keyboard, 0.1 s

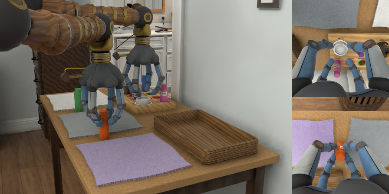R -135 340 961, 0 100 0, 35 0 94, 33, tips 0 -27 179, 25 0 179, 0 26 180, -26 0 179. L -13 323 1254, 1 100 0, -94 1 35, 71, tips 0 45 179, 44 0 179, 0 -45 179, -44 0 179. Base. Camera 408, 0 27 96, 100 0 0

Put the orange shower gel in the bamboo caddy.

R> x19 thumb 0 2 0 index -2 0 0 L> r13 x1
